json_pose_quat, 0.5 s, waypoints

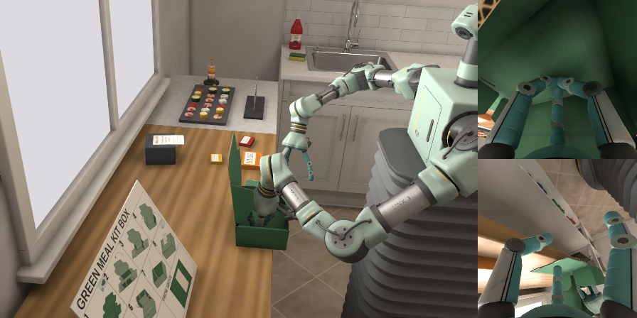R 424 -323 886, 13 42 -90, -40 85 34, 93, tips 0 -17 147, 71 41 147, -56 33 147. L 528 33 899, 14 -21 -97, 4 98 -21, 1, tips 0 8 146, 7 -2 147, -9 -5 147. Base. Camera 535 1204 1765, 4 -88 -48, -100 -8 5
{"right": {"position": [0.424, -0.323, 0.886], "rotation": [0.106, -0.187, 0.956, 0.201], "gripper": 0.093, "thumb": [0.000, -0.017, 0.147], "index": [0.071, 0.041, 0.147], "middle": [-0.056, 0.033, 0.147]}, "left": {"position": [0.528, 0.033, 0.899], "rotation": [0.074, 0.011, 0.991, -0.107], "gripper": 0.001, "thumb": [0.000, 0.008, 0.146], "index": [0.007, -0.002, 0.147], "middle": [-0.009, -0.005, 0.147]}, "base": [0.000, 0.000, 0.000]}

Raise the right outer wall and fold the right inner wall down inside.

{"right": {"position": [0.425, -0.306, 0.830], "rotation": [0.106, -0.183, 0.956, 0.202], "middle": [-0.057, 0.033, 0.147]}, "left": {"position": [0.527, 0.032, 0.879], "rotation": [0.068, 0.011, 0.992, -0.105], "gripper": 0.016, "thumb": [0.000, 0.022, 0.152], "index": [0.015, 0.004, 0.149]}}
